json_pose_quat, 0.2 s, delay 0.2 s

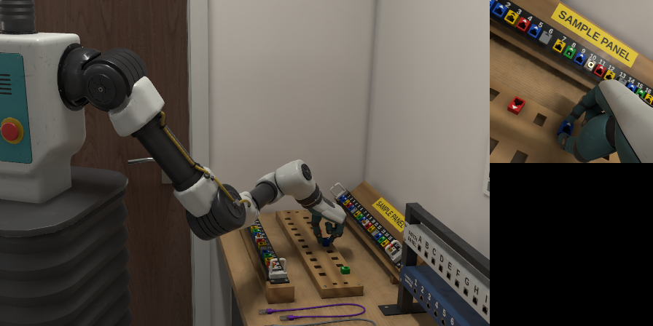R 474 -536 47, 16 7 -98, 42 -91 0, 6, tips 15 31 124, 16 60 126, 7 44 70, -10 40 62, -21 40 55. Base. Camera -981 -706 677, 93 25 -28, 26 -96 1
{"arm": {"position": [0.474, -0.536, 0.047], "rotation": [0.018, -0.973, -0.212, -0.085], "gripper": 0.006, "thumb": [0.015, 0.031, 0.124], "index": [0.016, 0.060, 0.126], "middle": [0.007, 0.044, 0.070], "ring": [-0.010, 0.040, 0.062], "little": [-0.021, 0.040, 0.055]}, "base": [0.000, 0.000, 0.000]}

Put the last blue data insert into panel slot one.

{"arm": {"position": [0.481, -0.518, 0.097], "rotation": [0.019, -0.973, -0.212, -0.085], "gripper": 0.000, "thumb": [0.016, 0.044, 0.120], "index": [0.018, 0.047, 0.122], "middle": [0.007, 0.044, 0.065], "ring": [-0.010, 0.041, 0.057], "little": [-0.021, 0.041, 0.052]}}
